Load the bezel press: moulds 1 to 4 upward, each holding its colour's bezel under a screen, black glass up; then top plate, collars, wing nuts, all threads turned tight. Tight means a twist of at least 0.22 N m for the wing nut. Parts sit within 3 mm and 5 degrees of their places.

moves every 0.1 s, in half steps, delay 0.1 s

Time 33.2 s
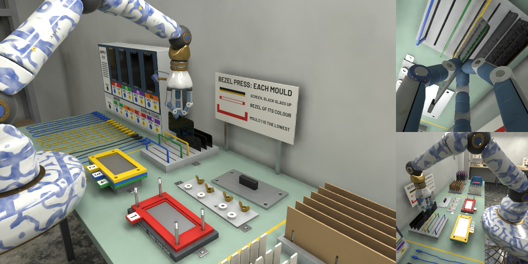C520 R482576495493600495577509563000t500491647i505504646m494504646e430484447

R506504390483500518500
R508506391483500518500
R507504388485500519500
R506504390485500519500
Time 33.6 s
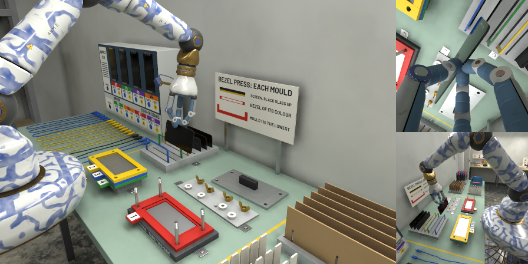C520 R483577471480597484575526561000t500491647i505504646m494504646e434481440

R508504391483500518500
R508504391483498518500
R508504391483498518500
R506506390483500518500e524512485
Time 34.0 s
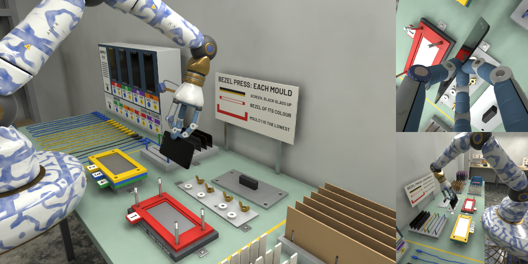C520 R484577447467591474570542558000t500491647i505504646m494504646e439481434

R508506391483500518500i483486486m517487486
R507506393483500518500
R507510393484500517500
R505520401487500516500
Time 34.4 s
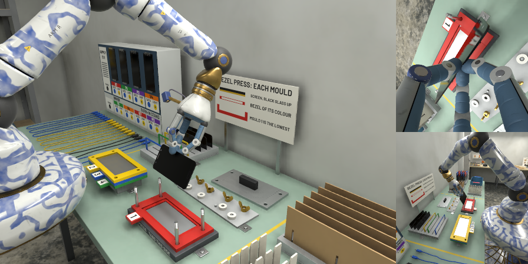C520 R485578423456582464563557552000t500491647i506504646m494504646e445483430

R500548432488500514500i481488486m518488486
R496572464489500512500
R494566486491498509500
R496544495495498504500
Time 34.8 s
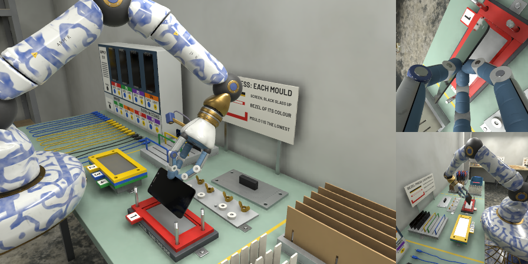C520 R485589410447574457557568547000t500491647i505504646m494504646e453491428

R496524500497500501500
R497512501
R500504500500500500500
hold
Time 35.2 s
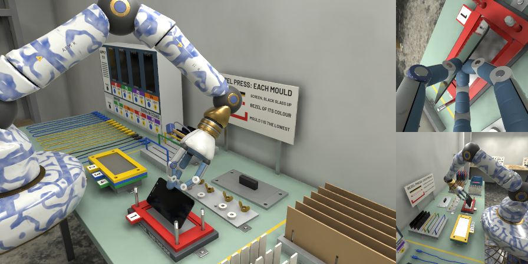C520 R484594410446572456556569546000t500491647i505504646m494504646e456496430

hold
hold
R496506495502500501500
R491512491
R492514494
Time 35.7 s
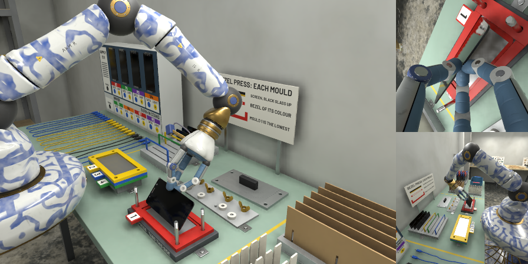C520 R484595409446572457555569546000t500491647i505504646m494504646e456496430

R495512497
R496510498
R497508496
R496504495
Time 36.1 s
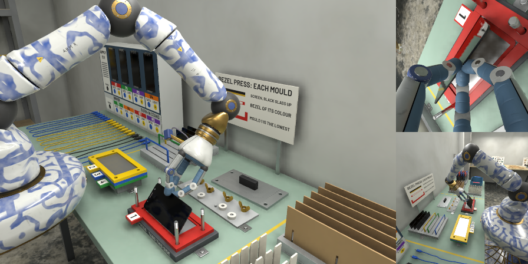C520 R483598408446572457555569546000t500491647i505504646m494504646e457497430

R496500495
hold
hold
hold
Rt500509496i490493494m510494494
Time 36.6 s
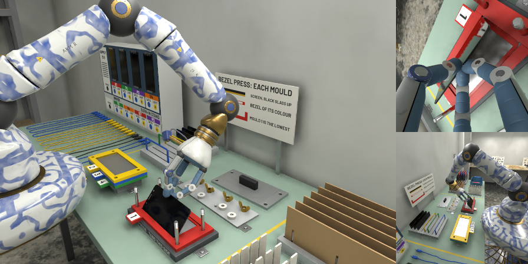C520 R482598407446572457555569546000t500491647i505504646m494504646e457497429

Rt500500499i499500500m501500500
Rt500499500i501500500m499500500
Rt500499499i501501499m499500499
Rt500499499i502501499m498501499
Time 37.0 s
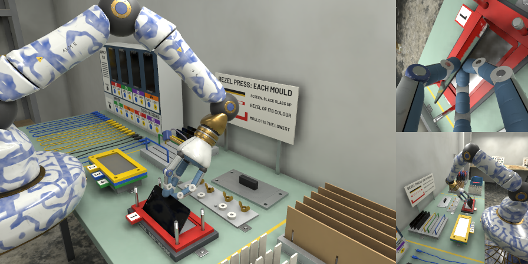C520 R482598407446572457555569546003t500489647i507506647m493505647e457497429

Rt500498500
Rt500495500i506502500m495502500
Rm495502501
hold
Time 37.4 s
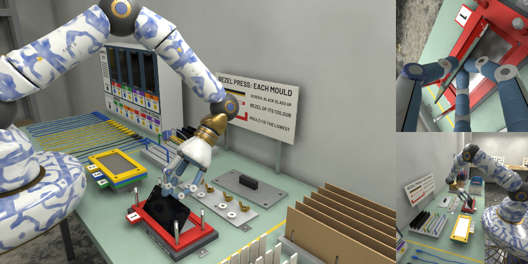C520 R482598407446572457555569546010t500485647i510507646m490507646e457497429

Ri502501501
R503506504
R510516510m499500500
R514520512
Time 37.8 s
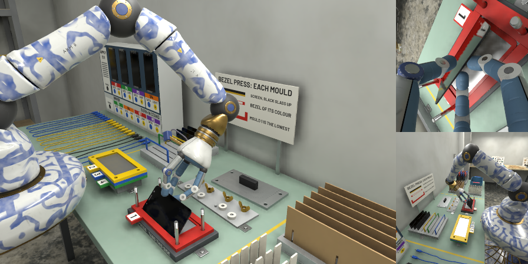C520 R483599408446572457555569546015t500484647i513508647m487508647e457497430

R511522508
R508520506t500501500
R508520506
R508518506502500501500
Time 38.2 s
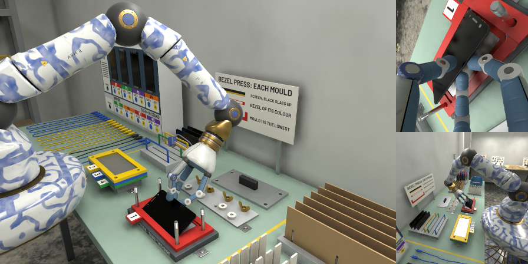C520 R485604410446572457555569546016t500484647i513508647m486508647e459502431

R508512506
R510506507
R511502508
R510498510
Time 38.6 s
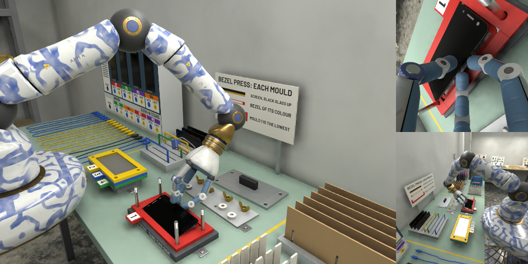C520 R487606412446572457555569547015t500484647i513509647m486508647e461506431

R510492510
R507478513504500493500
R499460520513500484500
R490450524518500480500
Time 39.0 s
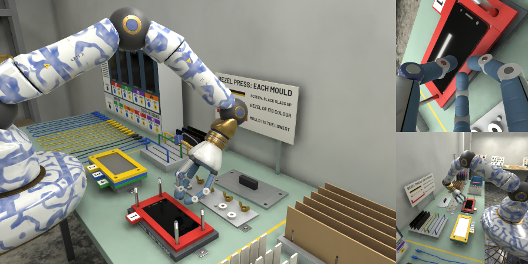C520 R489603414448575459557566548015t500484647i513509647m486508647e461505431

R486450522516500479500
R491460518514502482500
R494474511510502490500
R497486505505500496500
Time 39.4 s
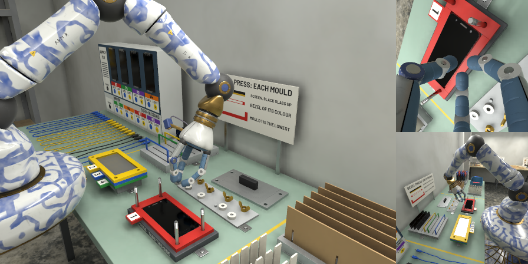C520 R487594419460586468566551555015t500484647i513508647m486508647e451489428

R499494502501500498500
hold
hold
R493498505503492499500t500497500i502501500m498501500
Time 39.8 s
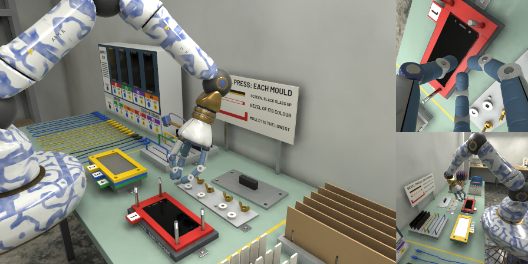C520 R487593420461587469567550555015t500484647i513508647m486508647e449486427

R480494512507484499500t500492500i507503500m493504500
R467490519509474500500t500487500i512506500m488506500
R463490523512468499500t500484500i515508500m485508500
R459492526512466499500t500483500i516509500m484509500
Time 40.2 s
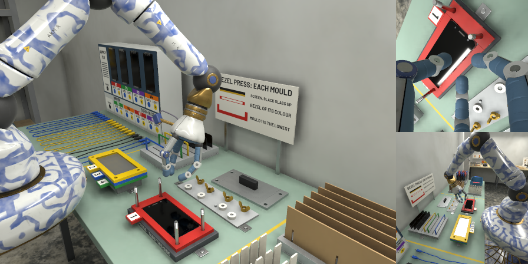C520 R482592423466588468558546567034t500474647i521512647m478512647e446483427

R459494526513466498500t500482500i516509500m484510500
R459498526513466498500t500482500i516509500m484510500
R459500526512466499500t500483500i516509500m484509500
R457502525512466499500t500483500i516510500m484509500
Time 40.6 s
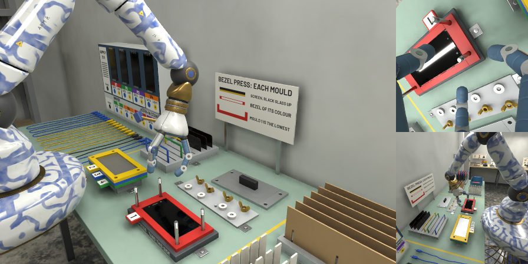C520 R474591428475592469539538584079t500451647i541523647m459524647e437475426

R457502525513466500500t500483500i516510500m484509500
R460502524513466500500t500482499i516509499m484509499
R460502524513466498500t500485500i516509499m484509499
R459502526513466498500t500486499i516509497m484509497
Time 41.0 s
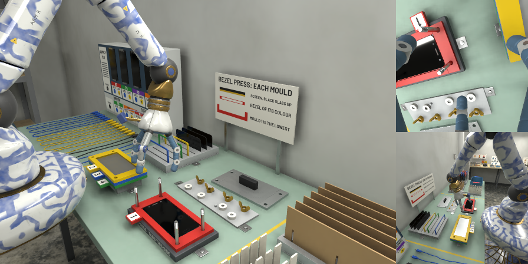C520 R465592434484595473516530594125t500429647i561535647m439535647e431470425

R457502525513466500500t500484495i516509494m485509494
R460502524513466500500t500485494i512507494m488507494
R460502524513466498500t500489495
R460502524513466498500t500494497
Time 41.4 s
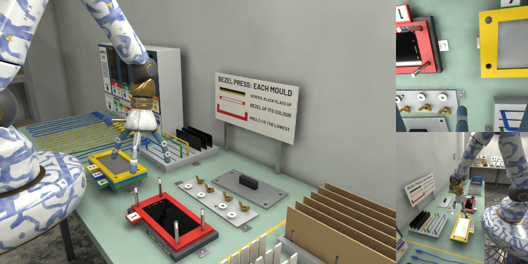C520 R456592440491597478491521597142t500410642i578545642m422545642e424466423

R460502524513466500500t500498499
R460504524513466500500t500501499
R460504524512466499500t500501500
R460506524513466498500
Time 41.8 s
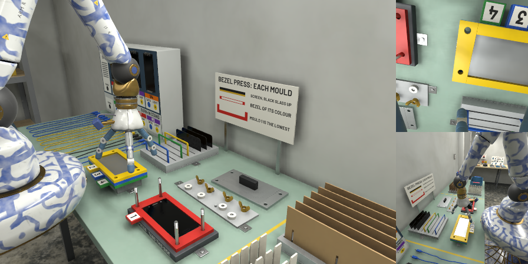C520 R448593445497599486466512593142t500407640i580546640m420546640e419464421

R460510524514466499500
R463512523513468500500
R467512519511472501500
R475510514507478499500
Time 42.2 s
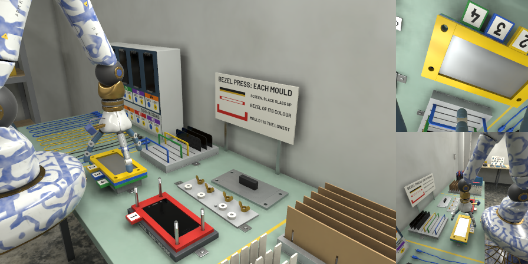C520 R439596451500600495444504583142t500407640i580546640m420546640e416462420

R485508510505486498500
R493504505
R496502503502498501500
hold
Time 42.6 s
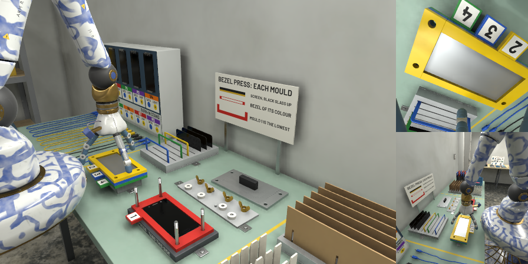C520 R436597453501600498437502578142t500407640i580546640m420546640e416462421

hold
hold
R500518500
R500536500
R500534500
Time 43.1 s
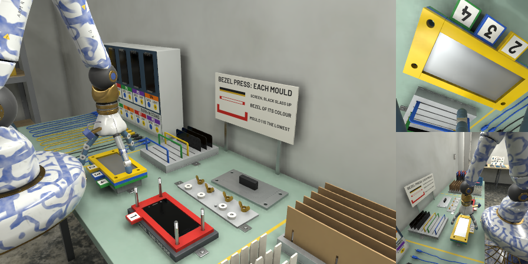C520 R436599453501600499437502577142t500407640i580546640m420546640e417463422

R500518500
R500506500
hold
hold
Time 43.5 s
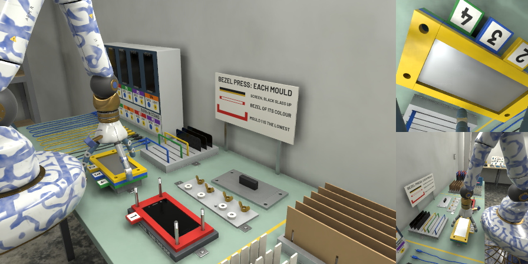C520 R436604453501600498437502577142t500407640i580546640m420546640e420466426

hold
Rt500503502i496498502m504498502
Rt500509506i492495506m509495506
Rt500512506i489494506m511494506
Rt500511504i490494504m510494504
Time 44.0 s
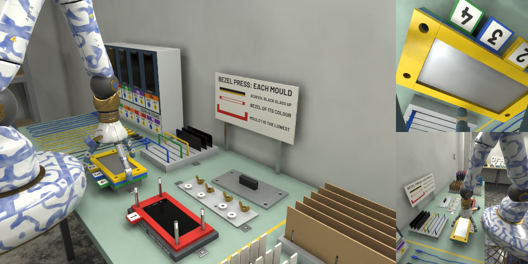C520 R436604453501600498437502577142t500410642i577545642m423545642e420466426

Rt500499499i497498502m502499501
R501500498t500501500i490495504m509495504
Rt500508502i480490506m519490506
Rt500515504i474486507m525487507
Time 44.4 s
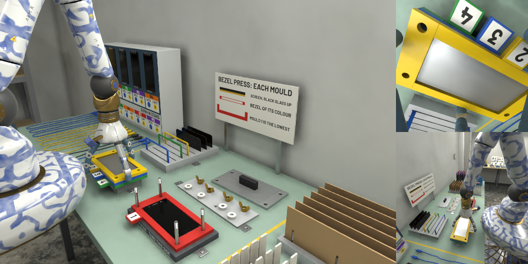C520 R436604453501600498437502577142t500417645i574541645m426541645e420466426

Rm525488506
Ri475489506m525489506
R500498500
R500484500m525490506
R504466493
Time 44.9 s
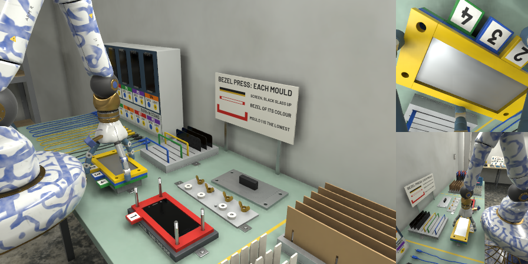C520 R436603453501600498437502577142t500421646i573539645m428538646e420466426

R526458464
R546462434
R560468417
R562476413t500510503i475491506m524491506
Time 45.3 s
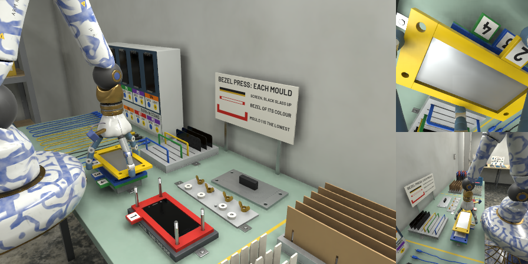C520 R443595443501600499437502577142t500421646i573539645m428539646e417461416

R563482411
R565488412
R565490412
R566494410
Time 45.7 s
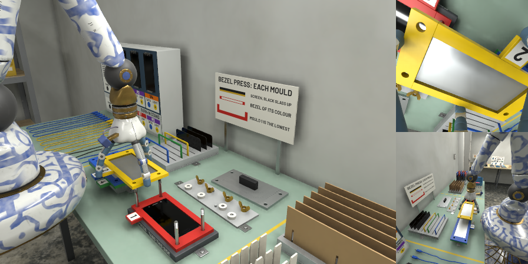C520 R457592424501600499437501577142t500420646i573539645m428539646e418460405

R566498410
R564502414
R552504428t500511503i474491506m525491506e531512480
R540504446e525510486
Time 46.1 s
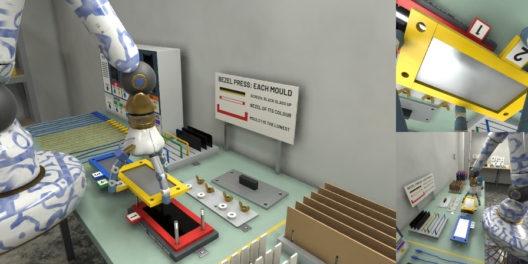C520 R470592405500600499437501577142t500420646i573539645m428539646e424462398

R525502466e516508491
R516498479
R506498492
hold
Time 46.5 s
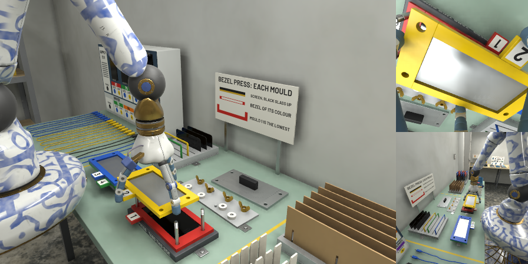C520 R475592398501600498437502577142t500420647i573539645m428539646e428463395

hold
R500498500
R504498497
R524498488502500501500
R543500480
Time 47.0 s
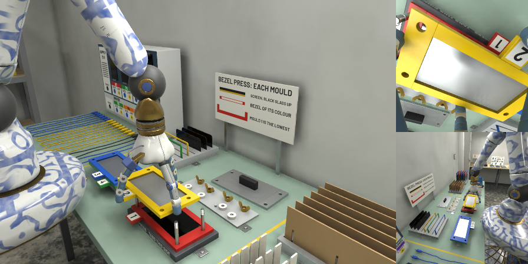C520 R476593398501600498437502577142t500420647i573539645m428539646e428463395

R538504479
R522506489
R508508498
R503510499i473491506m526492506
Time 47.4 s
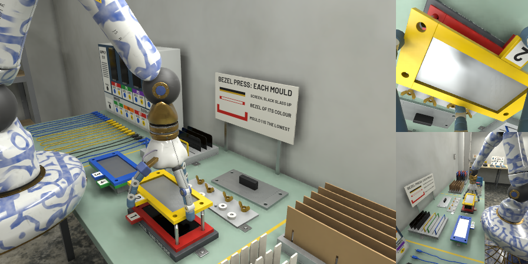C520 R483594394500600498437501577142t500420647i573539645m428539646e433466393

R500512500
R498512499
R500508500
hold
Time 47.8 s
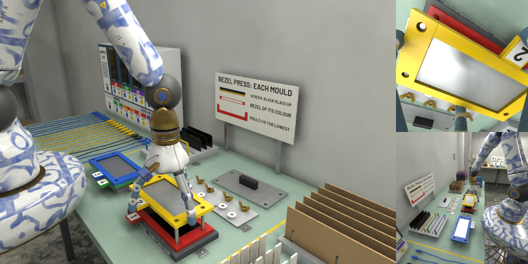C520 R483597394501600498437502577142t500421647i573539645m428539646e435467393

hold
hold
R498508499
R498514499
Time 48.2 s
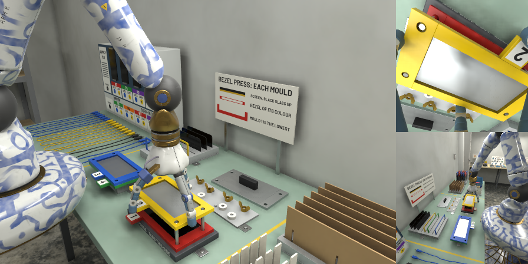C520 R483597394501600498437502577142t500421647i573539645m428539646e436468393

R500510500i472492506
hold
hold
R500514500
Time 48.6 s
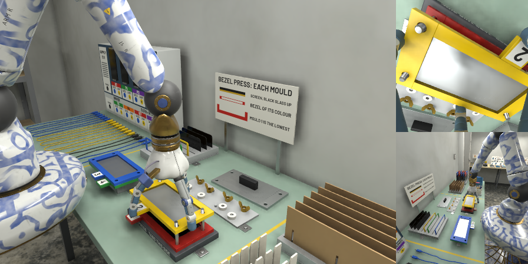C520 R483599394501600498437502577142t500421647i572539645m428539646e438469393

R500532500
R500540500
R499536502
R497524501
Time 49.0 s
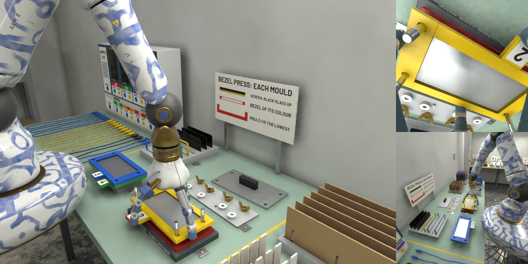C520 R483606394500600498437502577142t500421647i572539645m428539646e442472393

R500512500
Rm527492506
hold
hold
R500500500t500505501i486496504m513496504
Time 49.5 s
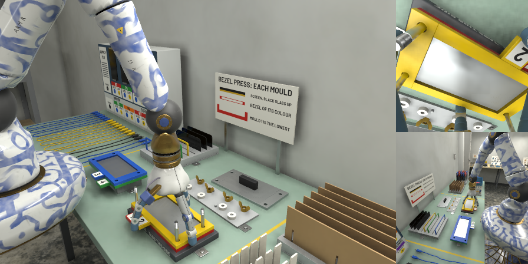C520 R483609394501600498437502577142t500420646i573540645m427539645e445474393

Rt500499500i500500501m500500501
Ri501500500m499500500
Rt500499500i501501500m499500500
Rt500498500i501501500m499501500
Rt500497499i501501499m499501499
Rt500497499i502501499m498502499
Ri501501499
Ri500501500m500501500
Ri498501500m502501500
R498492499m503500501
R498478499i498500501
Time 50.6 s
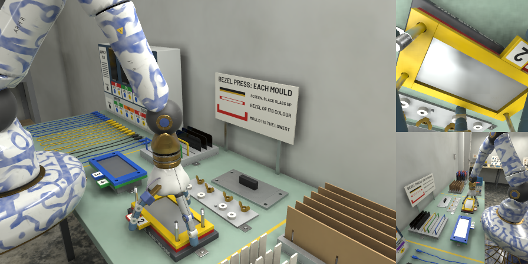C520 R483609394501600499437502577142t500415645i576542644m424542644e445474393

R500458504
R500438513
R499438515
R500460509m500501500
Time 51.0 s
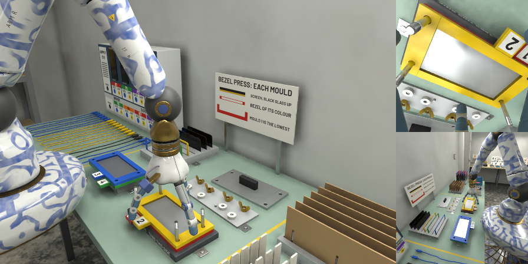C520 R483601395501600499437502577142t500415645i574542645m426542645e438469393

R501482503
hold
Rm501500500
hold
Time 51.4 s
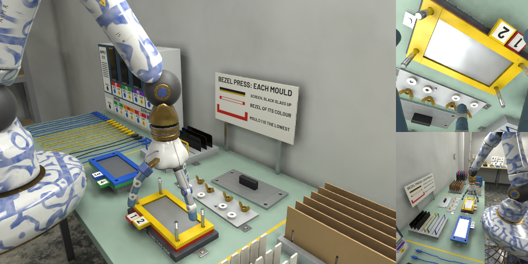C520 R483595397501600499437502577142t500415645i574542645m426543645e434467394

hold
R499490520500508500500t500507502i494497502m505497502
R497482544500518500500t500512502i489494502m509494502
R494474567500528500500t500512501i490495501
R493470582500534500500t500509500i490495500m510494500
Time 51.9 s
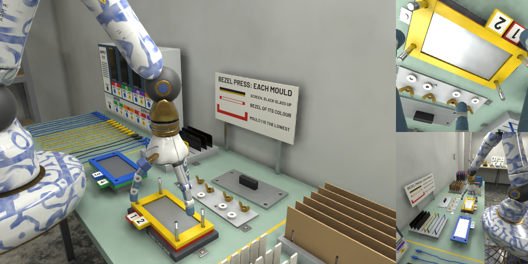C520 R483593401501600499442502581142t500422647i568539647m431540646e433466396

R493476589500536500500t500507500i490495500m510495500
R494486592502538501500t500505500i490494500m510495500
R493494589502538501500t500505500i490494500m510495500
R493500589502538501500t500506500i490494500m510494500
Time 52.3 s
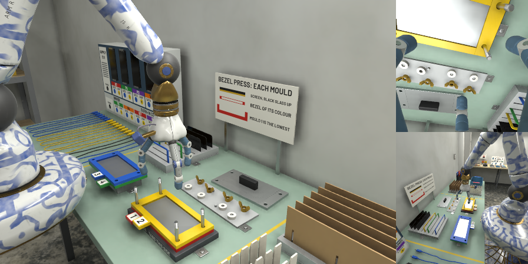C520 R481588420501600498465502594115t500433647i555532647m444533647e429464405

R492502591500538500500t500507500i490494500m510494500
R493502589500538500500t500508500i490494500m510494500
R493500589503538499500t500508500i490494500m510494500
R493500589503538499500t500508500i490494500m510494500
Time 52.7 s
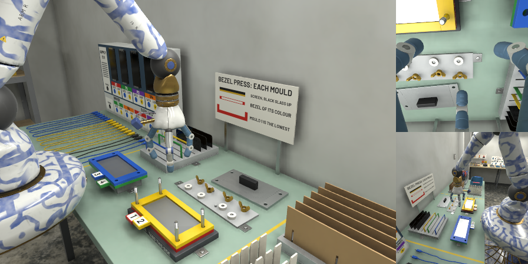C520 R480588440500600498493502600091t500441647i543525647m456526647e430466415

R493502589502538501500t500509500i490494500m510494500
R495502590500536500500t500509500i489494500m511494500
R493500589501536498500t500510500i489494500m511494500e493520555
R492500591503538499500t500512500i489494500m511494500
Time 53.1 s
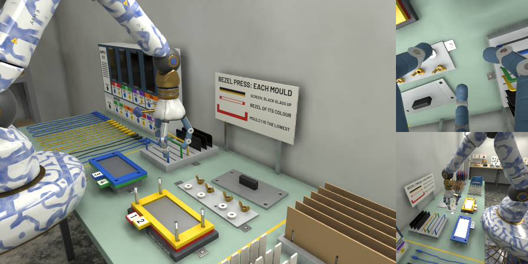C520 R478589459500600499521501598065t500452647i531518647m468519647e430470425

R492502591503538499500t500513500i489493500m511494500
R495502590500538500500t500513500i489493500m511493500
R493500589500538500500t500514499i495497499m505497499
R493500589503538499500t500514499i495498499m506497499
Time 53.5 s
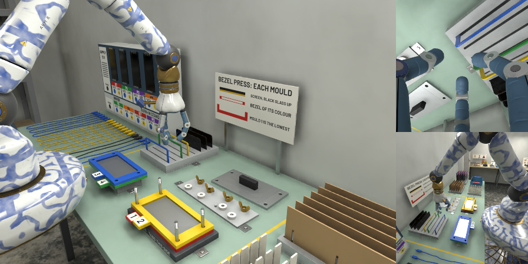C520 R477589479500600499548501588034t500468647i518510647m481511647e429476437

R493502589503538499500t500508499i498499499m502499499
R492502587501536498500t500503498i492495497m508495497
R495500570501528498500t500501500i499499500m501499500
R496500550503520499500t500501500i499499500m501499500
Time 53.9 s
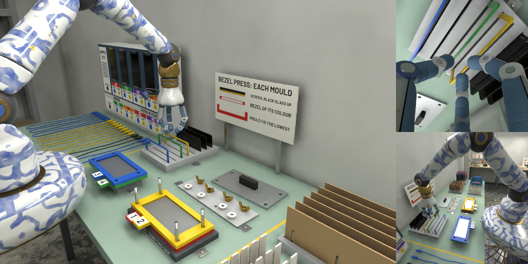C520 R475589498500600499571501571018t500480646i513508646m486508646e427483449

R500500525503512499500t500508498i493496496m507496496
R501500507t500500501i502501501m499501501
Rt500499501i501501501m499500501
Rt500504498i495497497m506497497
